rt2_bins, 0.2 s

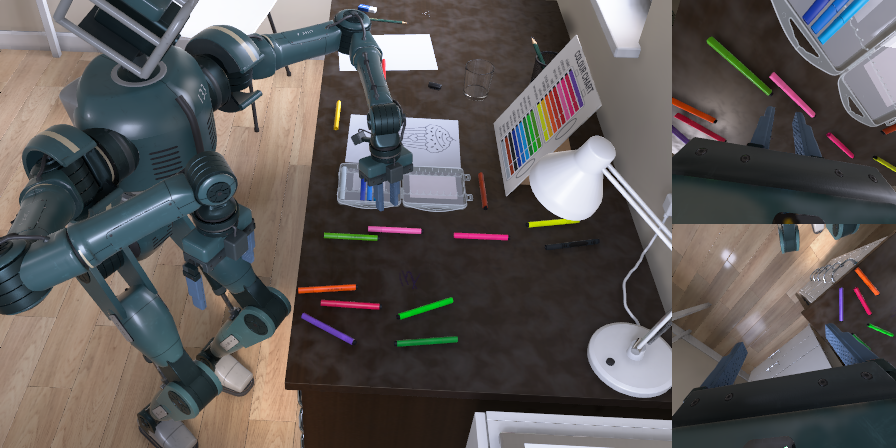R 400 -221 1064, -1 -1 -100, 0 100 -1, 110. L 414 293 845, 13 -7 -99, 47 88 0, 27. Base. Camera 972 -772 1937, -39 60 -70, 83 55 1

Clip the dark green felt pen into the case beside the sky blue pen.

0 128 128 128 128 128 128 0 153 96 129 125 120 163 193 128 128 128
